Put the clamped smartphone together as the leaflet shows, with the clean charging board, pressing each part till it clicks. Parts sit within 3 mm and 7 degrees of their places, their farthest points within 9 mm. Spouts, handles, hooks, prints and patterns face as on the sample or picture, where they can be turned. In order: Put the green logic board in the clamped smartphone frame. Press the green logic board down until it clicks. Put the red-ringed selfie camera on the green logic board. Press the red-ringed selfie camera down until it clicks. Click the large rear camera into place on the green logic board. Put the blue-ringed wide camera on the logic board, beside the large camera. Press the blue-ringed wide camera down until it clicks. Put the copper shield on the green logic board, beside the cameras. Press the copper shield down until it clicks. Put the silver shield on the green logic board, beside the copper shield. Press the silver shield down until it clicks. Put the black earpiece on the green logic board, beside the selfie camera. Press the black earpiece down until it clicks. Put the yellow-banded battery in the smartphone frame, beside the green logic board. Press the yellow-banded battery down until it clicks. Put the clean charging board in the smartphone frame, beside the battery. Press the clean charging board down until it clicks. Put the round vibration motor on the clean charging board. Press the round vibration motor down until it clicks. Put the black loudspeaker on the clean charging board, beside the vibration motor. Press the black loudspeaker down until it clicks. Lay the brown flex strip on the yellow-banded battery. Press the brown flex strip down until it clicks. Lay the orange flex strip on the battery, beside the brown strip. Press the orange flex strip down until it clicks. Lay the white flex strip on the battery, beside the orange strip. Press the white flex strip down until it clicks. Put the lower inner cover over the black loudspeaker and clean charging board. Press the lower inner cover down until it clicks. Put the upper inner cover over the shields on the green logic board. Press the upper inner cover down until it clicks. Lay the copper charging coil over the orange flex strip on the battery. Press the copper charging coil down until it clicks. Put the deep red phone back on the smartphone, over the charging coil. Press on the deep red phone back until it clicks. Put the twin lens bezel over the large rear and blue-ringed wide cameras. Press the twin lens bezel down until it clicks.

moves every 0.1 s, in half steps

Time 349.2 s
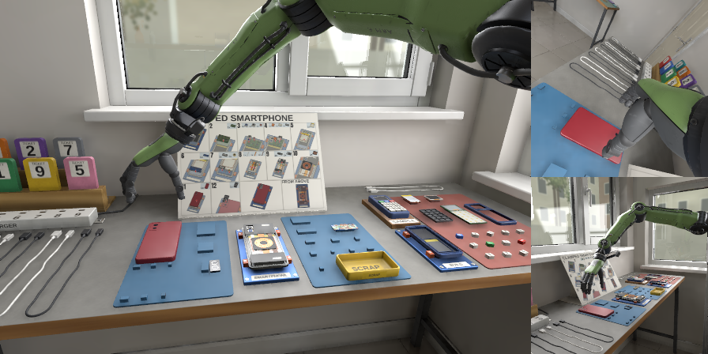C519 R443567411501600501401501484091t515494624i521600625m504600625r488600621e520473402

R497546500e502544501
R499546502e502544501
R499548502e500544500
R497546500e500544500
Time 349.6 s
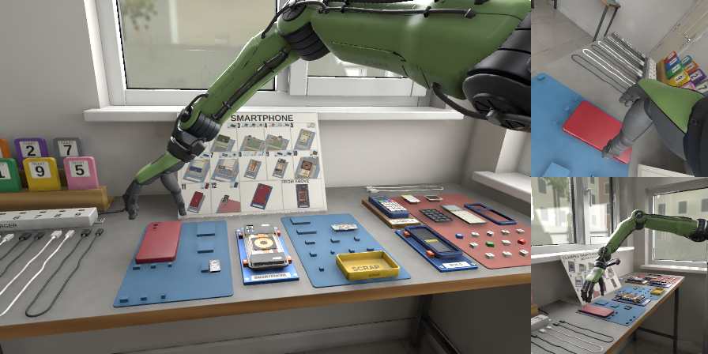C519 R443576411501600501401501484091t515494624i521600625m504600625r488600621e521483402

R497538500e502542501
R497526500e503534502
R500514500e502520501
R501504498
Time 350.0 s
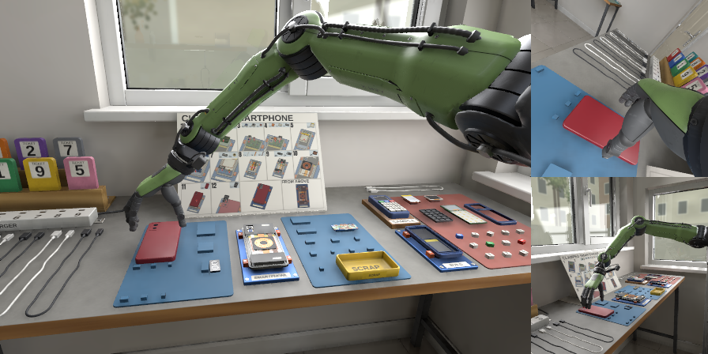C519 R443583411500600500401500483091t515494624i521600625m504600625r488600621e521490402

hold
hold
hold
R502502501
R503502500
